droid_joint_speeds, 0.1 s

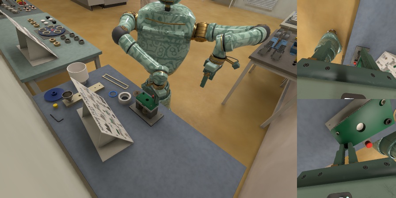R joints 106 -4 -118 75 128 -77 147, 483 55 143, 0 0 -100, -78 -63 0, 11. L joints 133 60 -113 113 -108 110 -107, 435 300 328, 0 0 -100, 86 -51 0, 81. Torso joints 307. Base. Camera 1089 104 792, -68 -11 -73, -23 97 7

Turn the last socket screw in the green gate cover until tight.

[0.00, 0.00, 0.00, 0.00, 0.00, 0.00, 0.00, 0.79, 0.00, 0.00, 0.00, 0.00, 0.00, 0.00, 0.00, 0.26, 0.000, 0.000, 0.000, 0.00]
